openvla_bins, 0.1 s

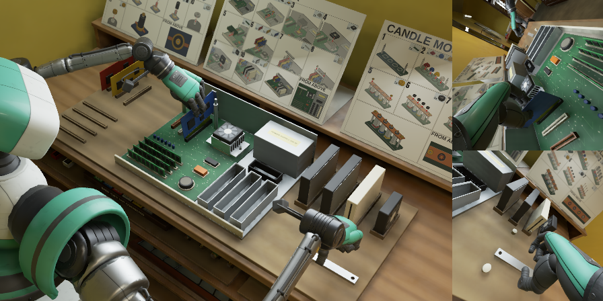R 227 223 1187, 0 74 67, 61 -53 58, 18, tips 17 24 107, 17 70 107, 6 44 74, -10 40 66, -21 39 59. L -84 -109 1485, 30 52 80, -76 -38 53, 0, tips 14 -42 123, 23 -54 125, 7 -54 125, -10 -43 56, -22 -42 50. Base. Camera 1026, 0 -74 -68

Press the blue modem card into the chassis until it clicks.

128 128 128 128 128 128 48 128 128 128 128 128 128 128 128 128 128 128 128 128 128 128 129 129 130 127 127 129 0 128 128 128 128 128 128 128 128 128 128 128 128 128 128 128 128 128 128
